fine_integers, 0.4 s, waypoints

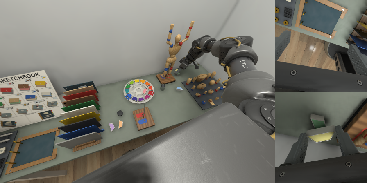R 581 -633 48, 27 15 -95, -48 87 0, 53. L 456 439 310, 0 0 -100, 0 -100 0, 110. Base. Head -25 53. Camera 118 -32 640, 54 -25 -80, -42 -91 0
58105,-63344,4793,-7088,27434,1118,5282,45625,43925,30961,-31410,-1,7,11000,0,0,0,-4343,9267

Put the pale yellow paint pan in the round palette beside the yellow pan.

54402,-62117,7976,-7687,27281,1201,4897,45590,43967,30967,-31413,-1,-3,11000,-1,0,-2,-4333,9268
